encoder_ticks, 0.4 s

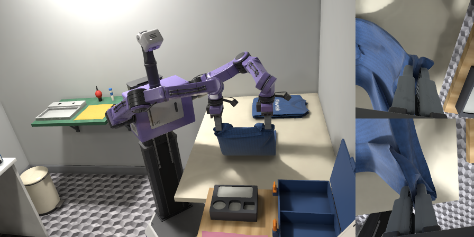R joints 124 -8 77 73 96 103 -6, 419 139 305, 0 0 -100, 75 -66 0, 9. L joints 130 45 54 80 -28 -109 -70, 563 309 304, 0 0 -100, 75 -67 0, 9. Torso joints 737. Base. Camera 1584 -538 1068, -82 34 -45, 45 88 -17
3458,1957,2921,2874,3136,3216,1984,9,3524,2560,2664,2960,1734,809,1246,9,737,0,0,2048

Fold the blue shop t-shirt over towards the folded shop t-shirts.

3488,1947,2934,2839,3147,3262,1950,5,3548,2559,2675,2943,1773,751,1268,5,738,0,0,2048
